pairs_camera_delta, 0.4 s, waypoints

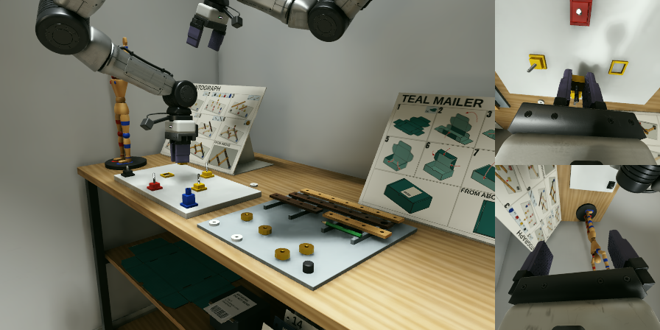R -129 -359 1139, -34 86 37, -50 16 -85, 94. L -187 -20 1066, -2 99 14, -54 -13 83, 21. Camera 336, -1 -97 -25

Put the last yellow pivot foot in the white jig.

R: position x=+0 y=+0 z=+0 | L: position x=-52 y=+3 z=+57 rotation rx=-1.3 ry=-7.4 rz=-1.7 grip=-21
